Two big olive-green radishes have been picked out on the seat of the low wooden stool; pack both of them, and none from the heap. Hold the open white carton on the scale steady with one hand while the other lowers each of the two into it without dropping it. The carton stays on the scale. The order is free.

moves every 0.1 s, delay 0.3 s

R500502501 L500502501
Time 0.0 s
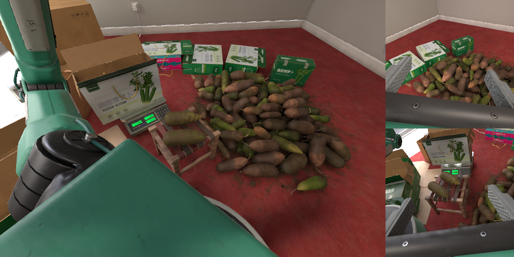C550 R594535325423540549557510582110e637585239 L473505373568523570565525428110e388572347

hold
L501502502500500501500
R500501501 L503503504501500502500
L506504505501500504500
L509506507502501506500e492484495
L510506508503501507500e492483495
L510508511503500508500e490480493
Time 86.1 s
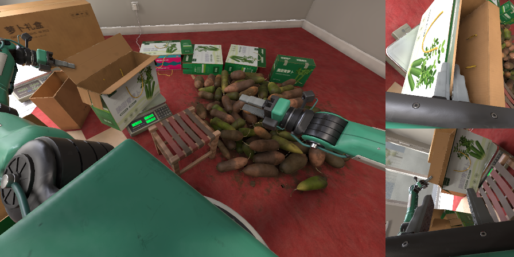C550 R539583345427517566542587525050e640554242 L354597426562557553578448465002e365572317

L500503501500500500540
L500502501500500500535
hold
hold
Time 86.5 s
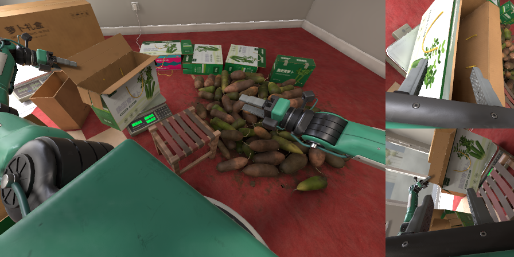C550 R539583345427517566542587525050e640554243 L354597426562558553578448464075e365572317

L498501499
L492498494501501500500
L485492488
L478484483
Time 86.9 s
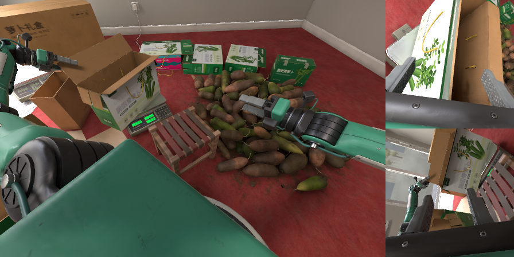C550 R539583345427517566542587525050e640554243 L354596426562557553578448464099e365572317

L477479478500500502500
L480476472501500505500
L490478470501499509500e487505464
L509487474501499513500
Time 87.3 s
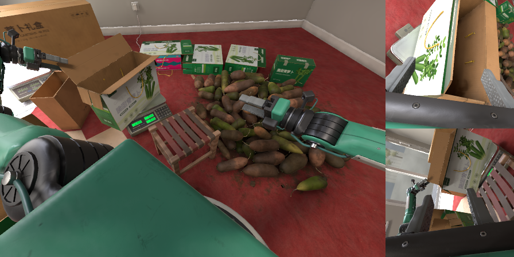C550 R539583345427517566542587525050e640554243 L346591420563557553578449463099e364571315

L525495477502499516500
L532498479503500518500
L533498479503500518500e493505459
L533498480502500518500e495501465
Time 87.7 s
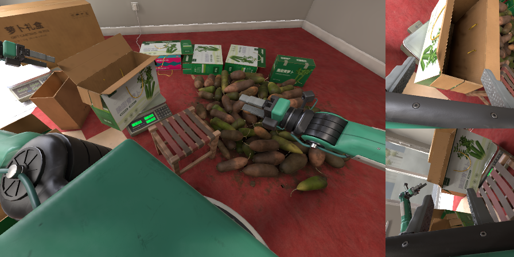C550 R539583345427517566542587525050e640554243 L346582408552565555585463463099e359572302

L533499480502499518500e496497468
L532499481502499517500e497494471
L532501481502500517500e498493476
L532503483502500517500e498491479
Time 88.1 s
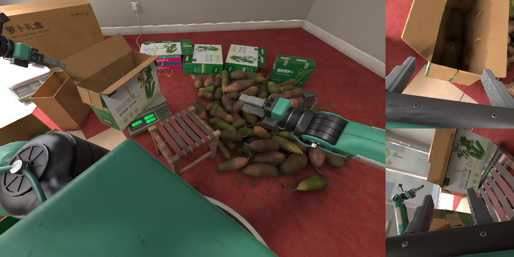C550 R539582345427517566542587525050e640553243 L360580399532575558592489463099e355574284

L533506486502500518500e499491486
L533509489502500518500
L533512491502499518500
L533514492502499517500
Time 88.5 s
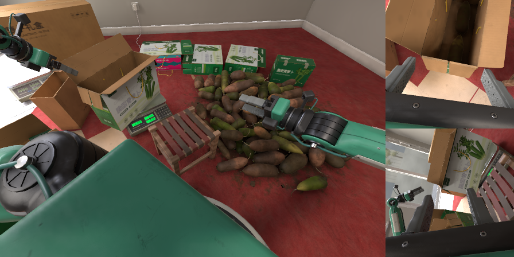C550 R539582345427517566542587525050e640553243 L374580391511578561592515465099e354570273

L534514493502499517500e498489508
L534514492502499518500e499488516
L534513493502500518500e500486523
L533513493502500518500e500487528
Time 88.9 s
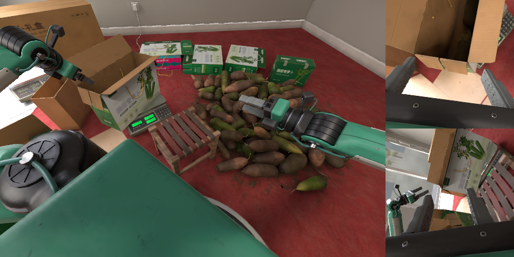C550 R539583346427517566542587525050e640554243 L388585387489576564585540467099e354566271

L531514495502499517500
L524516499502499514500
L515517504501499510500
L504516509500500506500
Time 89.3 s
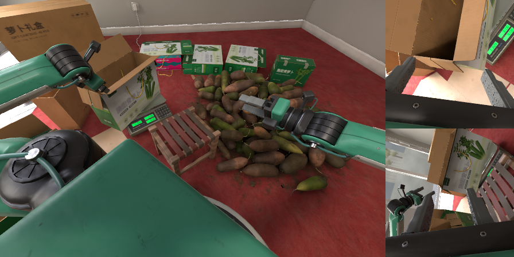C550 R539582346427517566542587525050e640553243 L403589383468568566571563469099e354559281

L497513510
L496508506
hold
hold
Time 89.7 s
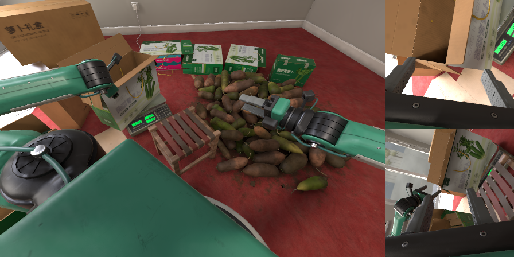C550 R539582345427517566542587525050e640553243 L407595385459562567562573471099e356555294

L498505505
L496508509
L494512513500499499500
L492514515
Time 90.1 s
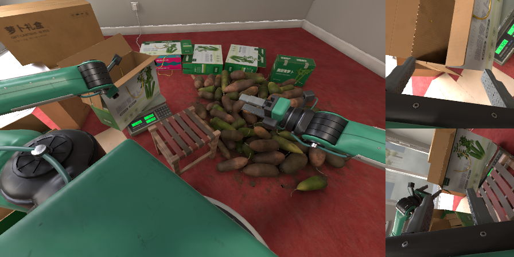C550 R539582345427517566542587525050e640553243 L407596386460562567562572470099e356555294

L490516517e501503505
L490517519499500500500
L491516518499500499500
L492514515
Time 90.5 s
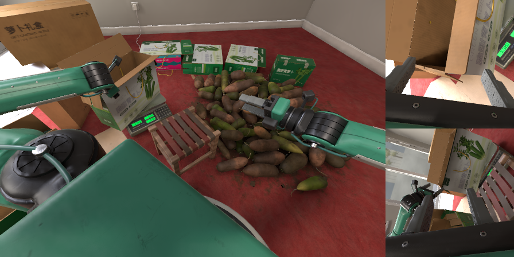C550 R539582345427517566542587525050e640553243 L404600392459562567563572471099e356555296

L493510511
L496508508
L498505504
L499503502
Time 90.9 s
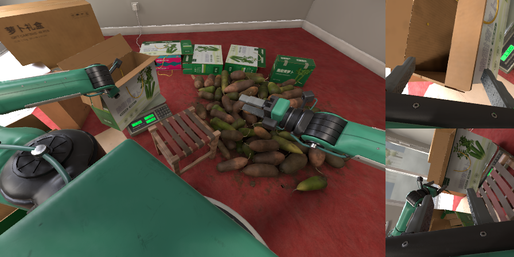C550 R539583345427517566542587525050e640554243 L400606399460563566564571470099e357556299

hold
hold
L500502501499500500460
L500502501499500500460
L500502500500500500460
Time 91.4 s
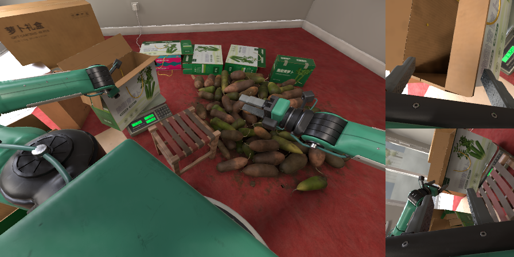C550 R539583345427517566542587525050e640554243 L399608400460563566564571470099e357556300

L500502500500500500460
L500502501500500500460
L500503501500500500463
hold
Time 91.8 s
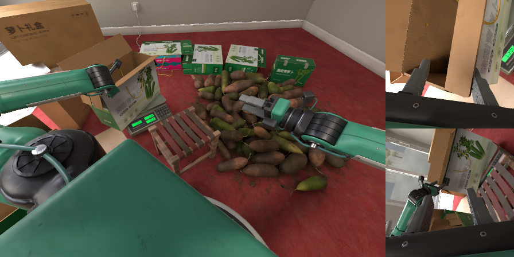C550 R539583345427517566542587525050e640554243 L399607400460564566564571470048e357556300

hold
hold
hold
L495502501500502500500
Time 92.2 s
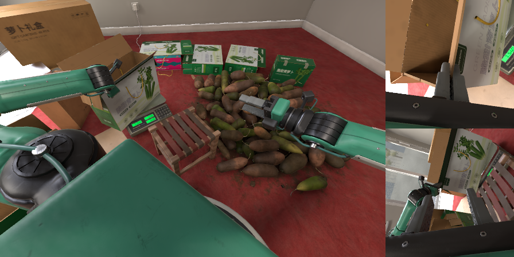C550 R539583345427517566542587525050e640554243 L399608400460563566563571470002e357556300

L491503501500505500500
L485503502500508500500
L482503503499509500500e494499474
L478504504499510500500e495499473
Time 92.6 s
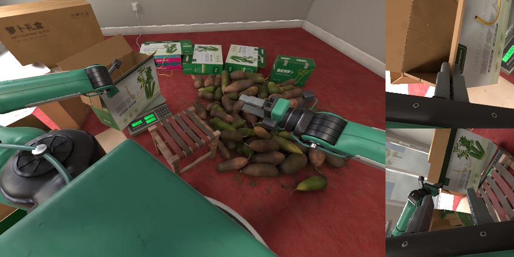C550 R539583345427517566542587525050e640554243 L398607400461563567563571469002e357556299

L476504505499510500500
L475504506499510501500
L475504507499509501500
L475505508499509501500
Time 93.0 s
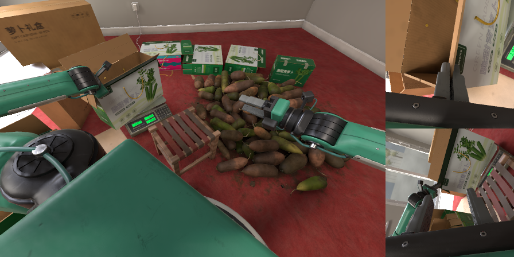C550 R539583345427517566542587525050e640554243 L390608402473564572557571459002e355555289

L476505509499508501500
L478504508499507501500
L481504508499505501500
L485505506499503501500
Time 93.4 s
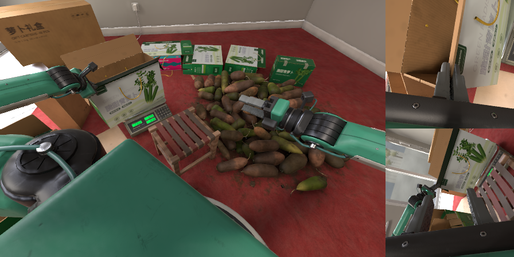C550 R539583346427517566542587525050e640554243 L381608404486563576550571450002e354551281

L489505505499502501500
hold
hold
hold
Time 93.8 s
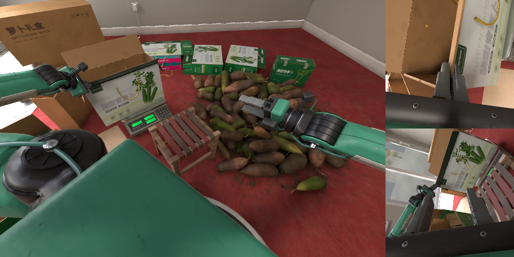C550 R539583346427517566542587525050e640554243 L374608406493563577545571446002e354545280

L500503501500500500500
hold
hold
hold
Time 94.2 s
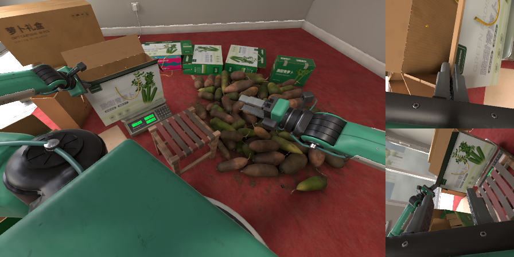C550 R539583346427517566542587525050e640554243 L373608407494563578544571446002e354544280

L500502501
hold
hold
hold
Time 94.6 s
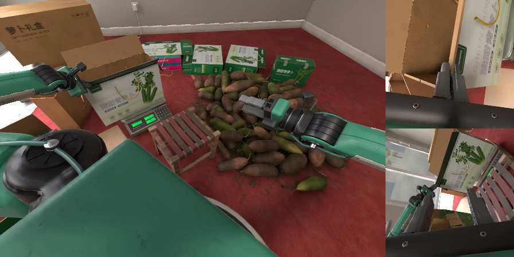C550 R539583345427517566542587525050e640554243 L373608407494563578544572446002e354544280

L500502501500500500540
L500502501500500500540
L500502500500500500540
L500503500500500500529
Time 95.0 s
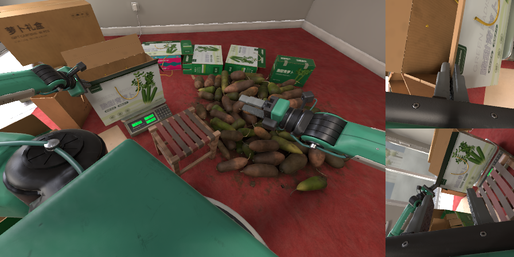C550 R539583345427517566542587525050e640554243 L373608407494563578544571445002e354544280

hold
hold
L500502501
hold
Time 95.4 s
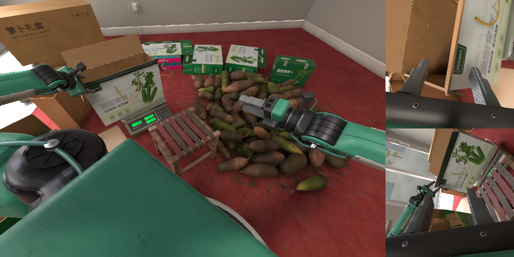C550 R539583345427517566542587525050e640554243 L373608407494563578544572446061e354544280

L500501499
L500497493499499501500
L500492487498498501500
L501485479
L502480473
L505475467
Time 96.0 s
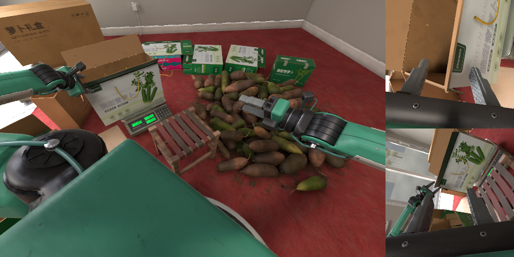C550 R539583345427517566542587525050e640554243 L374606405493563577544571445061e354544279

L508474465
L512475465
L513478468
L510486477
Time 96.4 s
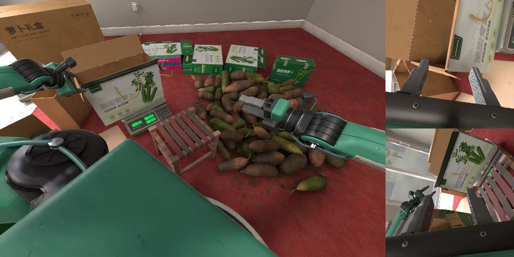C550 R539583345427517566542587525050e640554243 L375596392492564577544571445061e355537267

L506493488e504498483
L505496493e499515485
L503495493e496535484
L503495492500500500500e494562485
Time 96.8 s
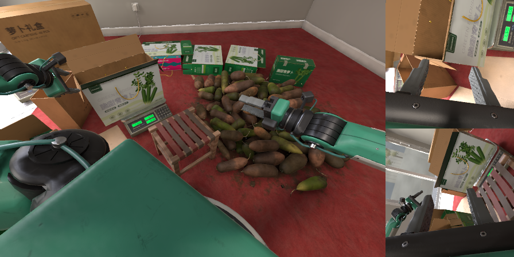C550 R539583346427517566542587525050e640554243 L380587380492564577544571445061e359530253

Re501500499 L504496492e495586490
L505495491e500593497
L505495491e506580506
L503498494e505545505
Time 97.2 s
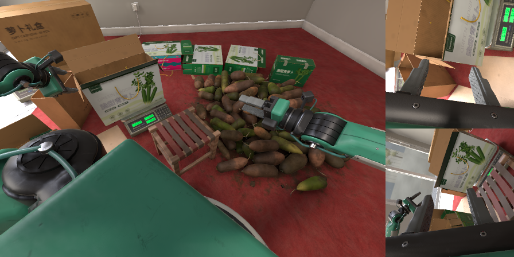C550 R539583346427517566542587525050e640554243 L382584377492564577544571446061e357546247

hold
hold
hold
hold
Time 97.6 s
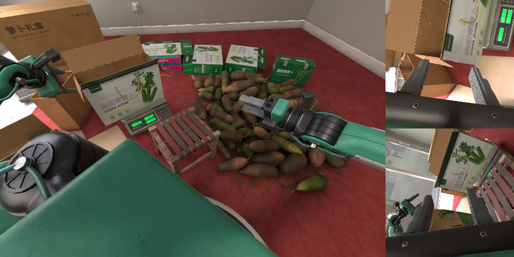C550 R539583346427517566542587525050e640554243 L383582373493564577544571445061e359577249

hold
hold
hold
hold
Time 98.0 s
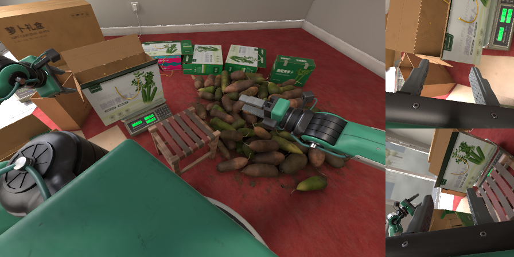C550 R539583346427517566542587525050e640554243 L383582373492564577544571445061e359577249

hold
hold
hold
hold
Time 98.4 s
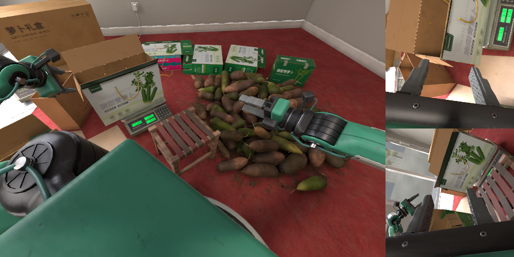C550 R539583346427517566542587525050e640554243 L383582373492564577544571445061e359577249

done
